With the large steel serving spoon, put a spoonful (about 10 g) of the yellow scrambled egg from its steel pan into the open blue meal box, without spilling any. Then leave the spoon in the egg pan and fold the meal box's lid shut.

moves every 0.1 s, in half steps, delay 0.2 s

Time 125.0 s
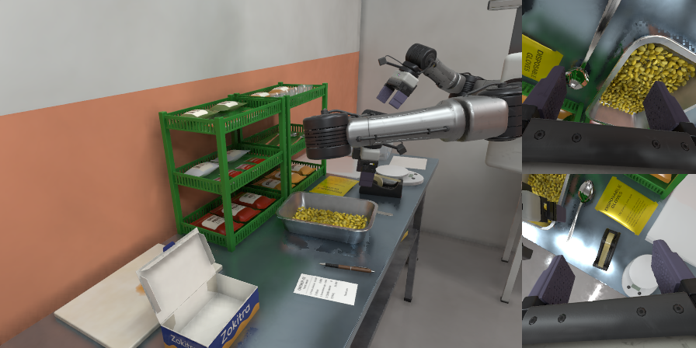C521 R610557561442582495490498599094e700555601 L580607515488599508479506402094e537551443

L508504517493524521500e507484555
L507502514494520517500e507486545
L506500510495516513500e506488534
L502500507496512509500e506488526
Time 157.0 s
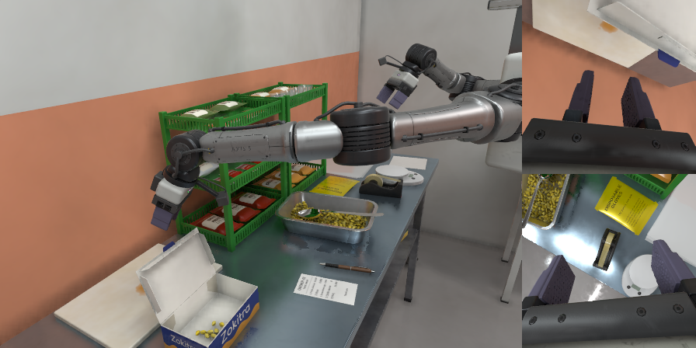C521 R610557561442582495490498599094e700555601 L444589423455589507484500401036e545540404

L500528500
L505542497
L512546495
L524532487
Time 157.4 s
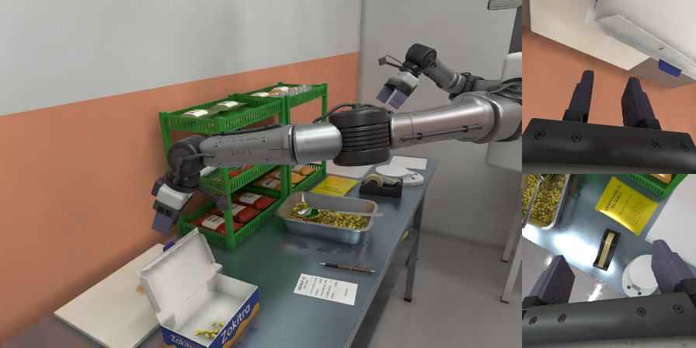C521 R610557561442582495490498599094e700555601 L444593423455589507484500401036e545541404

L534514482500500498500
L541500475
L549498471499500496500
L558502467
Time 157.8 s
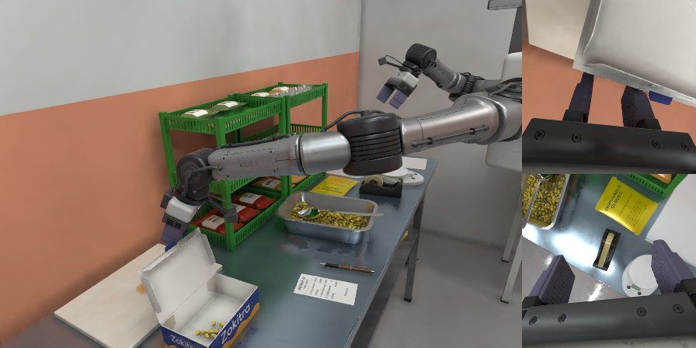C521 R609557561442581495490498599094e700555601 L451598420455589507484500401036e549543395

L562506466500500494500
L563512464500500494500e548524442
L563520464501500494500e547526446
L560530466501500494500e545520452
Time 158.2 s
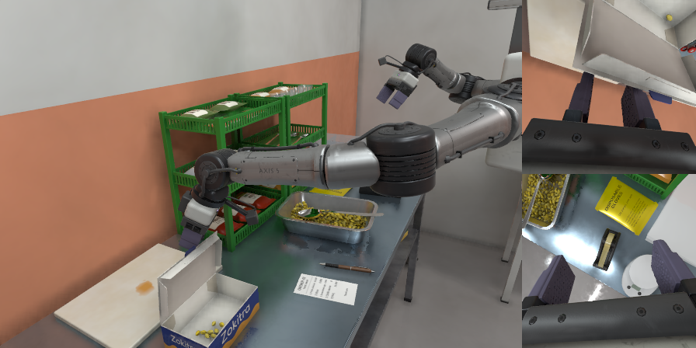C521 R610557561442582495490499599094e700555601 L462598413458591506484499401036e556545384

L555538469500500494500e541516461
L546548472e535514470
L538554479499500496500e524508479
L531554483500500494500e513508489
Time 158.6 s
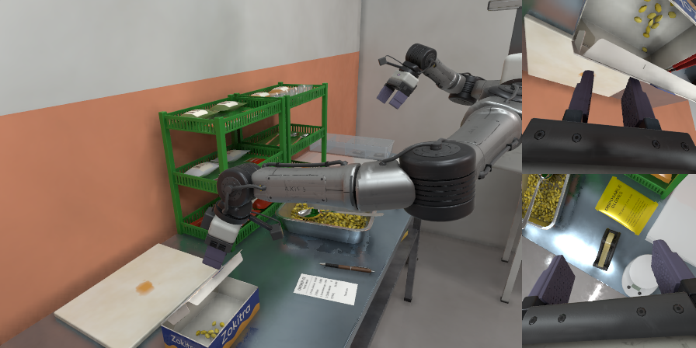C521 R610557561442582495490498599094e700555601 L475606406462592506484500401036e568551372

L521550489
L512540493500500498500
L507532496499500498500
L502524499499500498500
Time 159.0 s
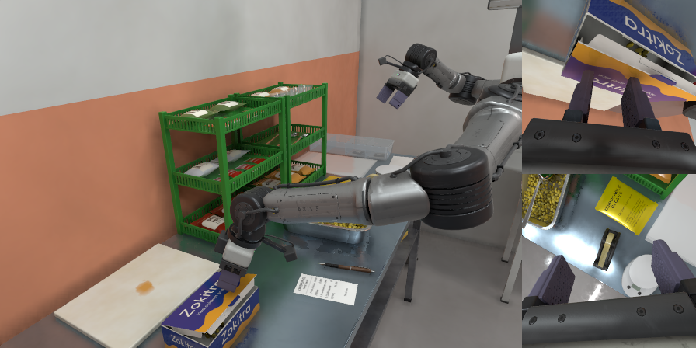C521 R610557561442582495490498599094e700555601 L480616403464593506484500401036e570552371

L500520498
hold
L502504500
hold
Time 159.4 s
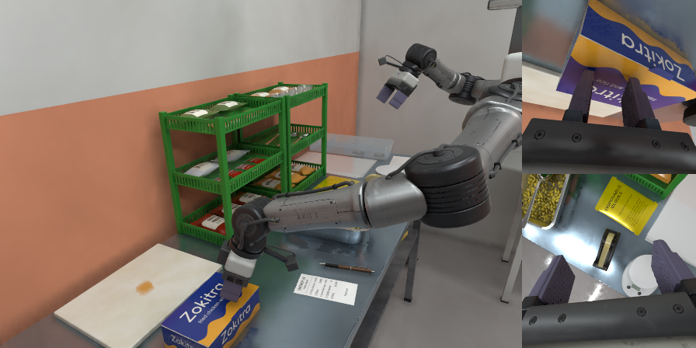C521 R610557561442582495490498599094e700555601 L481621402466594505485500401036e569552371

L500500500
L500498500500500498540
L500488498500500498540
L502474499500500500540
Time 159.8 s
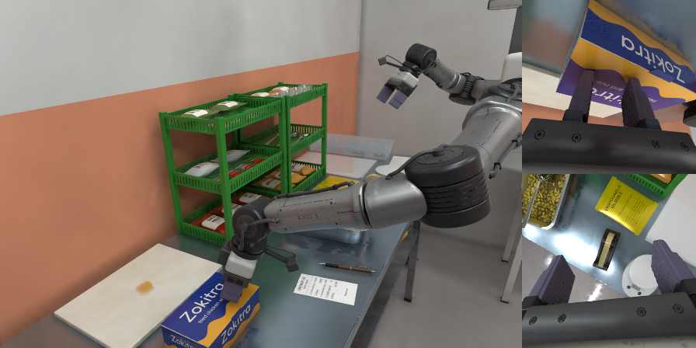C521 R610557561442582495490498599094e700555601 L481621402466594505484500401036e569552371

L504456499500500500540
L506442500500500500540
L513434499500500500540e525504482
L523430500e526506480
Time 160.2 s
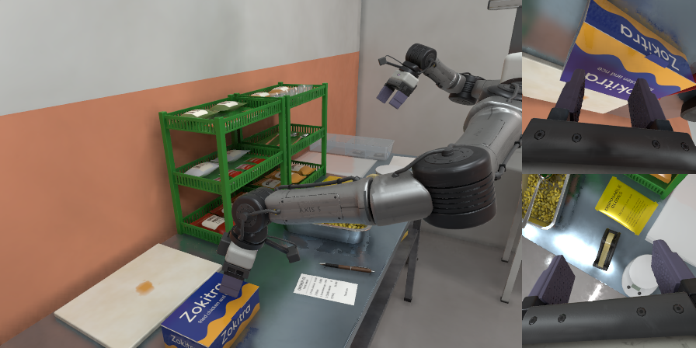C521 R610557561442582495490498599094e700555601 L482612402466594505484500401062e571551369

L539430502e535502474
L551436501e542504471
L554444499
L547456502
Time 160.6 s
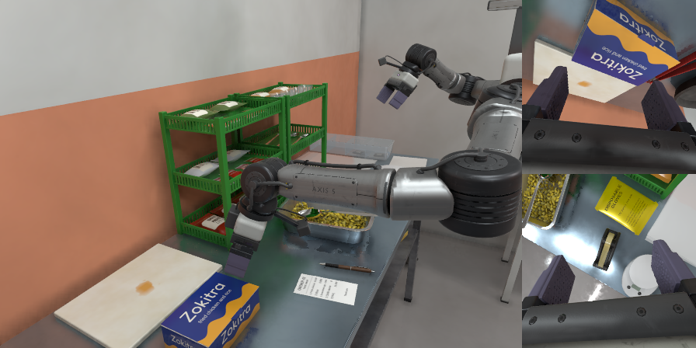C521 R610557561442582495490498599094e700555601 L488599402466594505484500401093e576552365

L533470500
L518482501
hold
L502498500
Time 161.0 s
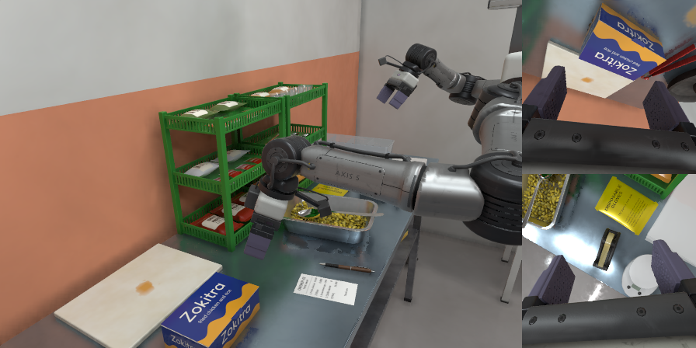C521 R610557561442582495490498599094e700555601 L497590402466594505484500401093e585552360

hold
hold
hold
hold
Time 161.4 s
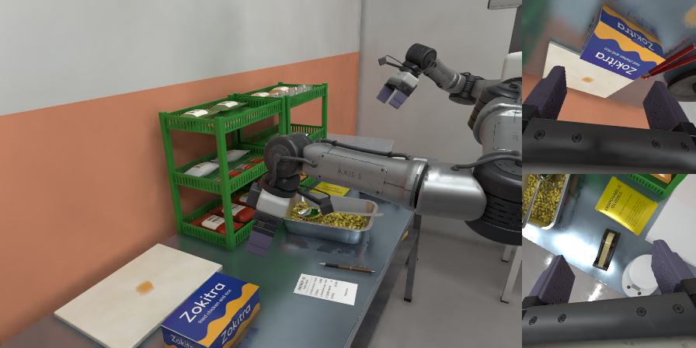C521 R610557561442582495490498599094e700555601 L498590402466594505484500401093e585552360

hold
hold
hold
hold
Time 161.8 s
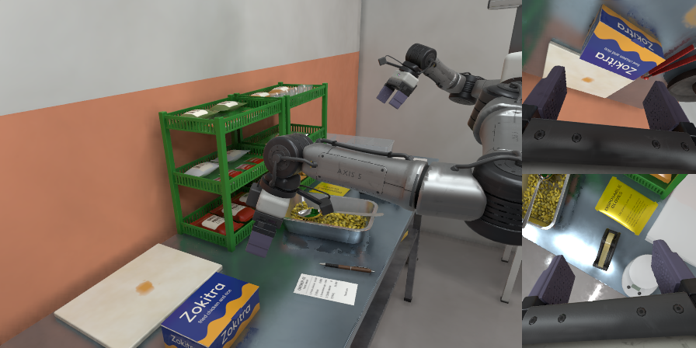C521 R610557561442582495490498599094e700555601 L498590402466594505484500401093e585552360

hold
hold
hold
hold
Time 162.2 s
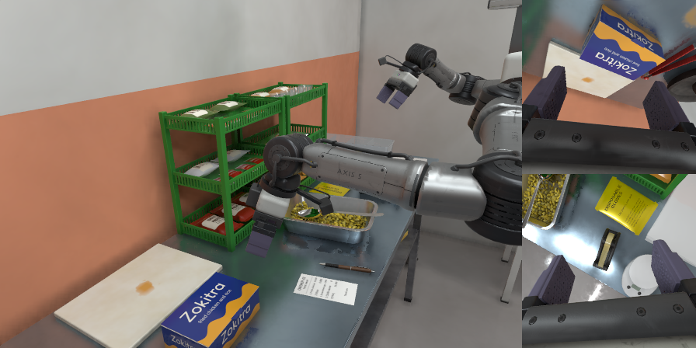C521 R610557561442582495490498599094e700555601 L498590402466594505484500401093e585552360

hold
hold
hold
hold
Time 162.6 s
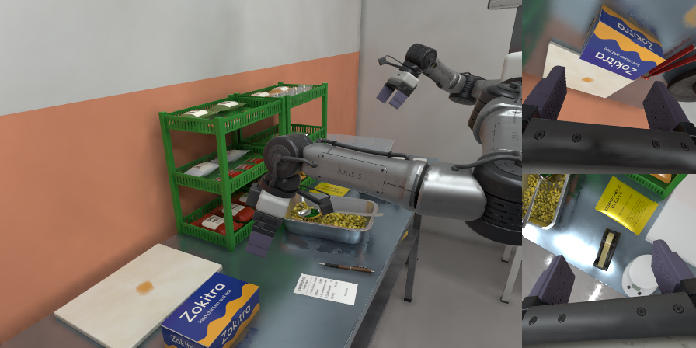C521 R610557561442582495490498599094e700555601 L498590402466594505484500401093e585552360

done
